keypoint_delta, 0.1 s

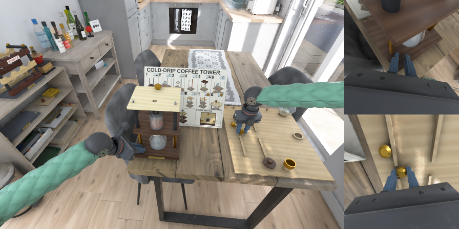R 348 621 586, 0 100 0, 100 0 3, 27. L -138 608 468, 54 70 47, 65 0 -76, 16. Base. Camera 652, 0 66 75, 100 0 0

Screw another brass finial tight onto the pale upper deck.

R492473497506500499494500501 L501505500499502500499502500 B500500500
